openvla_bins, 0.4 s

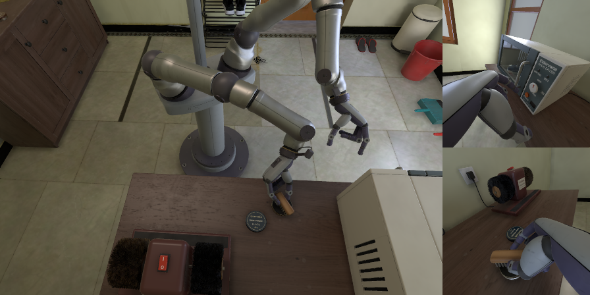R 212 180 824, 27 93 25, -96 29 -3, 3, tips 16 30 136, 24 68 138, 5 32 79, -11 27 71. L 429 -5 807, -25 95 20, -94 -29 20, 51, tips 16 -1 137, 27 -101 138, 5 -37 98, -11 -30 88. Camera 1618, -3 -51 -86

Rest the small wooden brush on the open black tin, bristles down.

128 128 128 128 128 128 14 125 114 132 129 143 133 128 128 128 128 128 128 128 128 128 128 128 128 122 128 128 128 128 128 128 128 128 128 128 128 128
